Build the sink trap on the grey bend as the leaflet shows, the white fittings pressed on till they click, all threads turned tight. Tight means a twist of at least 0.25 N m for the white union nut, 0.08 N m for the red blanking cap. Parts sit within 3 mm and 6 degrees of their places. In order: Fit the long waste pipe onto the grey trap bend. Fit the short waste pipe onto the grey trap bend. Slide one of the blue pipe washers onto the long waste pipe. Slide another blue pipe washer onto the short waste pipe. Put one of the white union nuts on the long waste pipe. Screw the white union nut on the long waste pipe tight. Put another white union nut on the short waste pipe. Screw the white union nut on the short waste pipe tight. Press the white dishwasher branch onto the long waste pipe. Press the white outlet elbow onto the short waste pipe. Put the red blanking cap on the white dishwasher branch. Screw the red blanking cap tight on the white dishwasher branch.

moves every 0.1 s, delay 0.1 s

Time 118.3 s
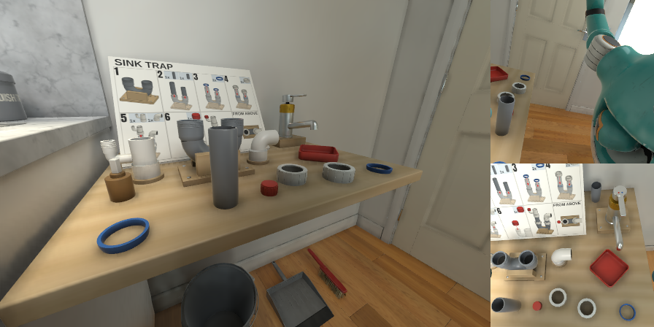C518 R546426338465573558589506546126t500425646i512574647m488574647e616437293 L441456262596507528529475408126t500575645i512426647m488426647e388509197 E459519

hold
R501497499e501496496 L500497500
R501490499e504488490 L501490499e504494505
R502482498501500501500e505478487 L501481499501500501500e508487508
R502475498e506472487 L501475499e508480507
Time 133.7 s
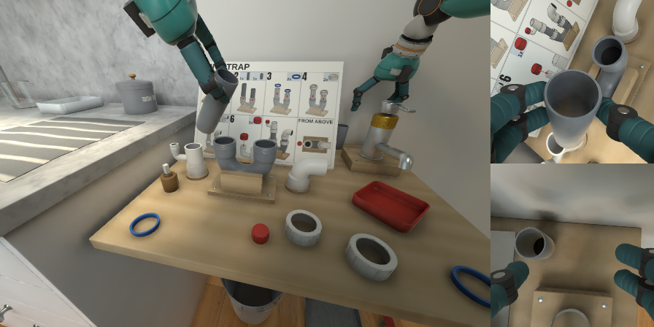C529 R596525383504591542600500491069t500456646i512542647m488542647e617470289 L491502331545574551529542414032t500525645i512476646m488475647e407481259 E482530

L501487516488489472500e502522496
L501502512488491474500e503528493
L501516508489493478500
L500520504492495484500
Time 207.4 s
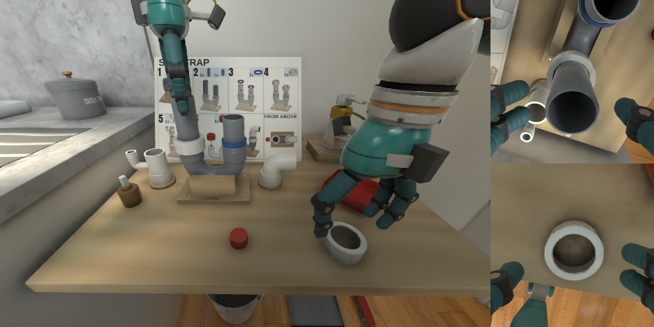C530 R540547293500600500597500524077t500452645i512547647m488547646e609488269 L473508330501600501533500406068t500543645i512458646m488458646e412456285 E501531

L473512484506492490500
L466529485507491488500
L467533492507492488500
L472536506506492488500
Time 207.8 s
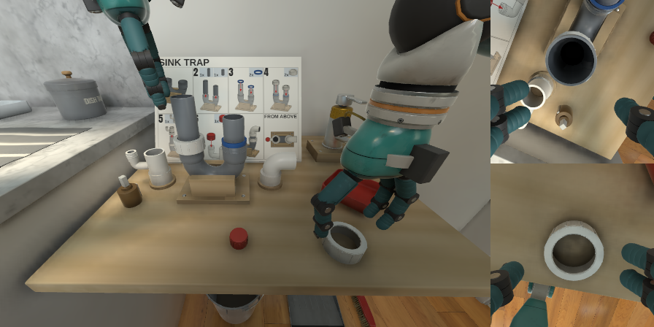C530 R540547293500600500597500524077t500452645i512547647m488547646e610488269 L462513325516598511543503410068t500543645i512458646m488458646e391462273 E501531

L477535518505492488500
L480531524504493489500
L484526524504494490500
L491521516503496493500
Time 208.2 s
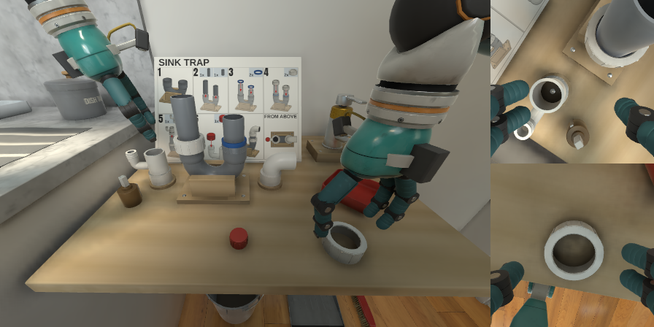C530 R540547293500600500597500524077t500452645i512547647m488547646e609488269 L453527333531593520553501415068t500543645i512458646m488458646e383471267 E501531

L496517507502498496500
L499509503
L500503501
L500500500500499500500
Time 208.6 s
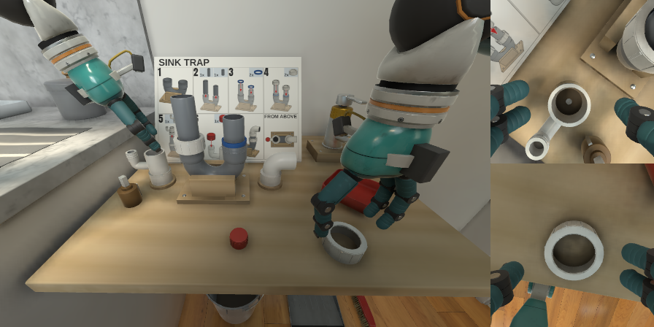C530 R540547293500600500597500524077t500452645i512547647m488547646e609488269 L451533337535591524556500417068t500543645i512458646m488458646e383474266 E501531

hold
hold
R500507500t500504500i500496500m500496500
R500514500t500509500i500493500m500493500
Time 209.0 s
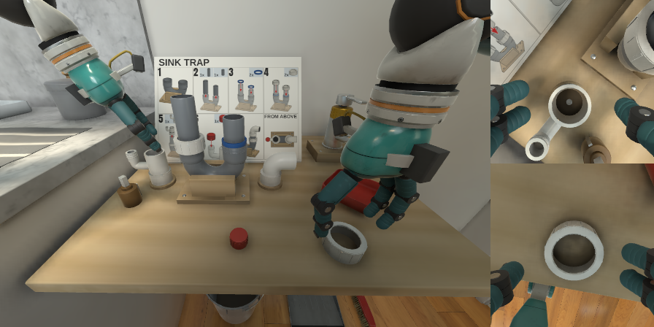C530 R540548294500600500597500524077t500452645i512547647m488547646e609489269 L451533337535591524556500417068t500543645i512458646m488458646e383474266 E501531

R501517500t500503500i500497500m500497500
R501516500t500511499i500491500m500491500
R500512500t500498500i500501500m500501500
R500507500i500501500m500501500
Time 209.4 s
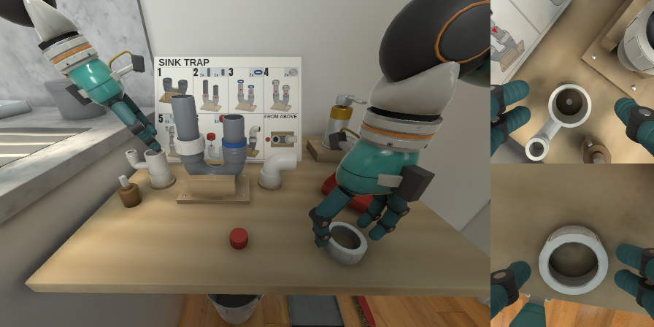C530 R540555293500600500597500525062t500461645i512540647m488540646e609492268 L451533337535591524556500417068t500543645i512458646m488458646e383474266 E501531

R500503500
Rt500498500
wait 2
Rt500508500i500492500m500491500
Rt500512500i500488500m500488500
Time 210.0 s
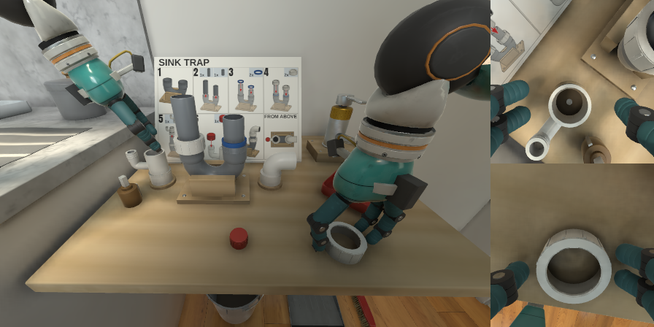C530 R540556294500600500597500524068t500457645i512542647m488542646e609492268 L451533337535591524556500417068t500543645i512458646m488458646e383474266 E501531

Rt500512500i500488500m500488500
Rt500504500i500497500m500498500
Rt500506499i500497499m500496499
Rt500513497i500492498m500491498
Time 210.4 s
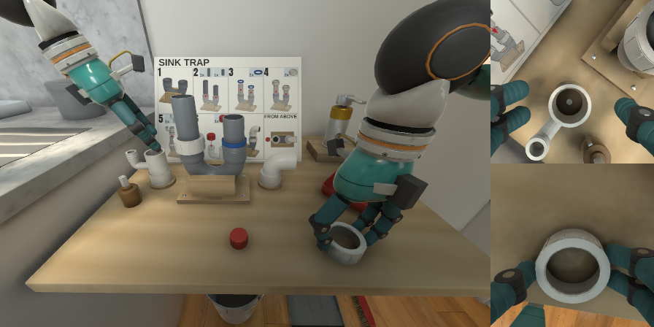C530 R540556294500600500597500524052t500465646i512534647m488534647e609492268 L451533337535591524556500417068t500543645i512458646m488458646e383474266 E501531

Rt500517495i500488497m500486497
hold
R500494500500498500500t500518496i500486498m500484497
R500484500500494500500
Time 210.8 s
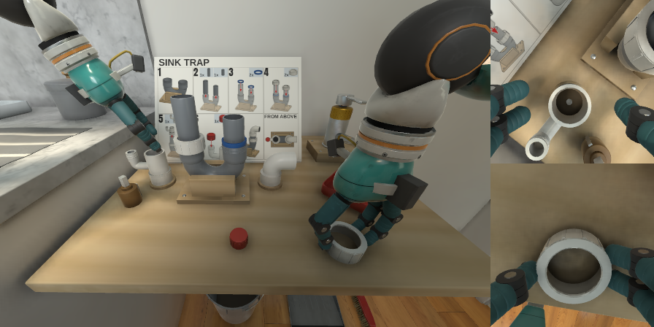C530 R540555293500600500597500526050t500467645i512533646m488534646e609492268 L451533337535591524556500417068t500543645i512458646m488458646e383474266 E501531

R495472505500487500500 L500500500
R485464514500479500500
R477461520500474500500
R473461523499473500500
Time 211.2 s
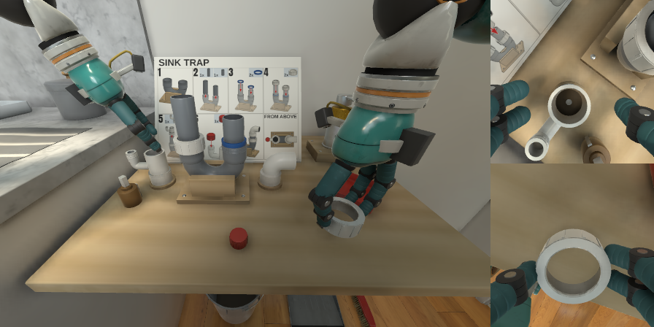C530 R534540299500600501585500552049t500466645i512533647m488533646e604484274 L451533337535591524556500417068t500543645i512458646m488458646e383474266 E501531

R472462524499473500500
R472463525500473500500
R472463525501472500500
R472463525501472500500
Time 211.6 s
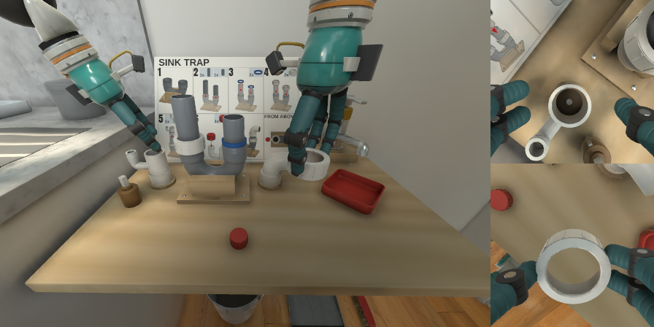C530 R522524310500600500557500582049t500466645i512533647m488533646e590474283 L451533337535591524556500417068t500543645i512458646m488458646e383474266 E501531

R472463525501473500500
R472463525500473500500
R472464524500472500500e463470509
R472465525501471500500e462467506
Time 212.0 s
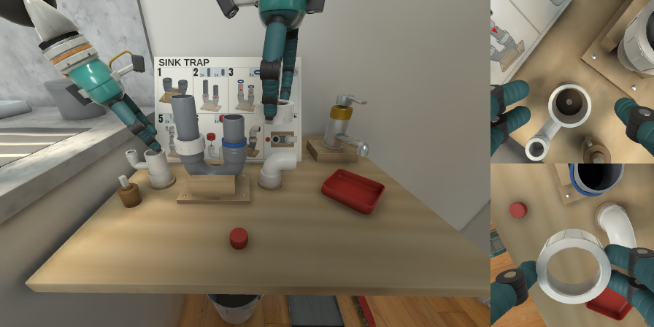C530 R510508321500600499518501598049t500466645i512533647m488533646e575463288 L451533337535591524556500417068t500543645i512458646m488458646e383474266 E501531

R476479522501472500500e466478504
R482503516501474500500
R490518509501480500500
R496519504501487500500
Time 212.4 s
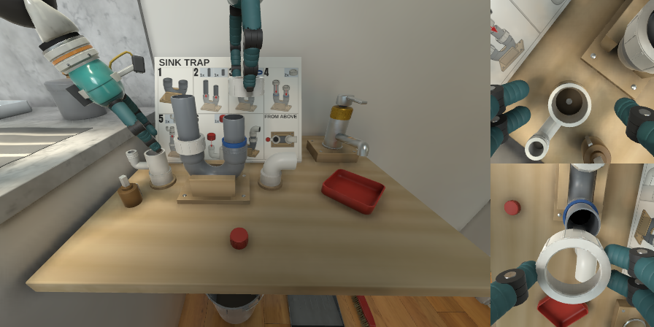C530 R502506328500600500481500598049t500466645i512533647m488533646e564459290 L451533337535591524556500417068t500543645i512458646m488458646e383474266 E501531

R500515501500494500500
R500507500500498500500
hold
hold
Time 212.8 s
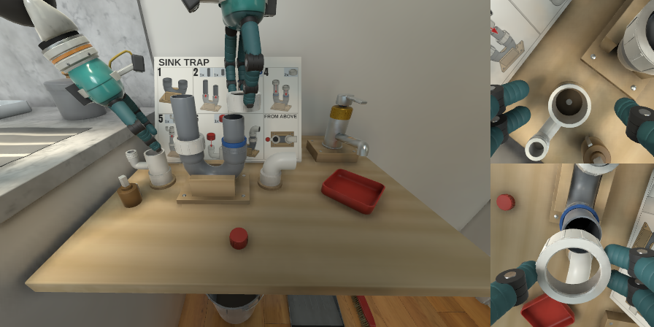C530 R501509328500600500475500597049t500466645i512533647m488533646e563461290 L451533337535591524556500417068t500543645i512458646m488458646e383474266 E501531

hold
R493505502
R486509503
R487511502
R494512501
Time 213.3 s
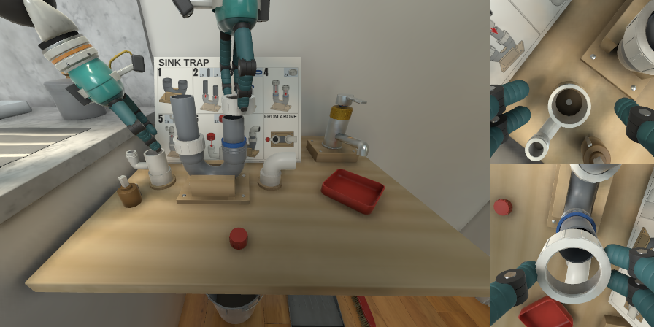C530 R498512329500600500475500597049t500466645i512533647m488533646e559462290 L451533337535591524556500417068t500543645i512458646m488458646e383474266 E501531

R499518501
R500523500
R500525500
R500523500
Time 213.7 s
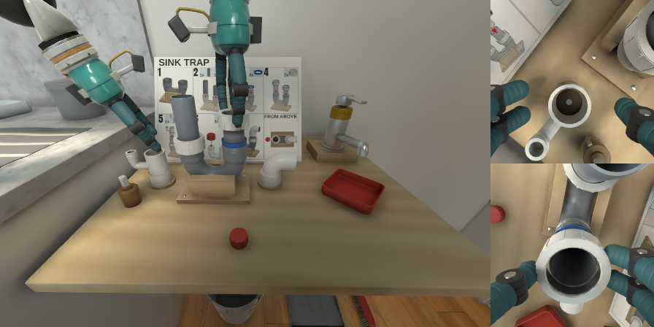C530 R497521329500600500475500597049t500466645i512533647m488533646e559467290 L451533337535591524556500417068t500543645i512458646m488458646e383474266 E501531

R500518499
R500512499
R500506500
hold
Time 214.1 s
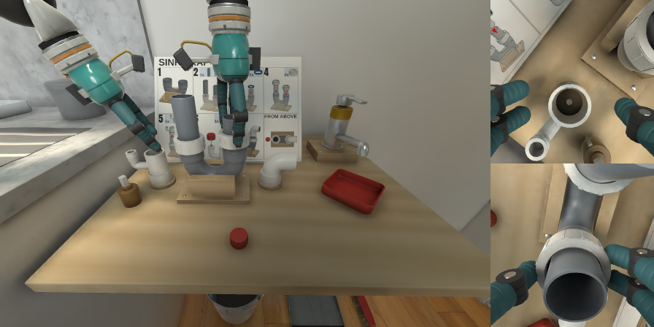C530 R497527329500600500475500597049t500467645i512533647m488533646e559470290 L451533337535591524556500417068t500543645i512458646m488458646e383474266 E501531

hold
R500501500500502501500
R500501500500514501500
R500501499500527500500
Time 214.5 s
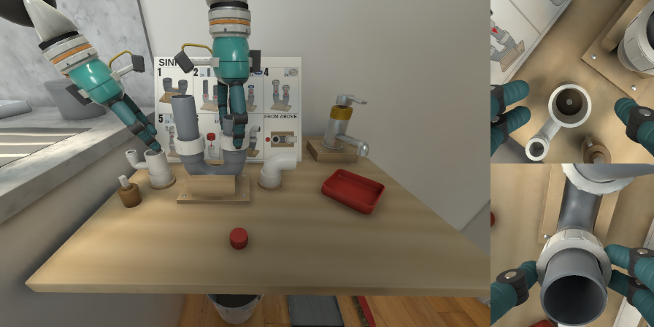C530 R497528329499600500479500598049t500467645i512533647m488534646e559470290 L451533337535591524556500417068t500543645i512458646m488458646e383474266 E501531

R500501499500537500500
R500501500500542500500
R500501500500544500500
R500500499500545500500
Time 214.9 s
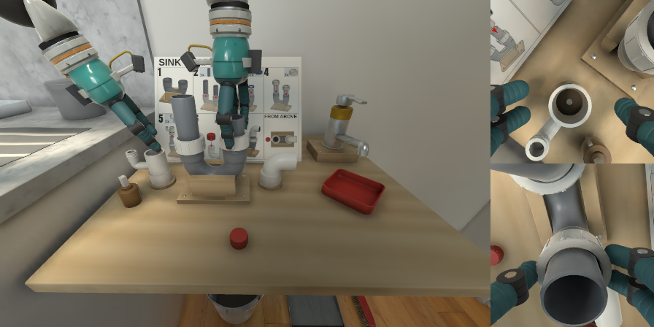C530 R497528329500600500534500594049t500467645i512533647m488534646e559471290 L451533337535591524556500417068t500543645i512458646m488458646e383474266 E501531

R501501499499545500500
R501501499499544500500
R501501499500544500500
R501501499500544500500
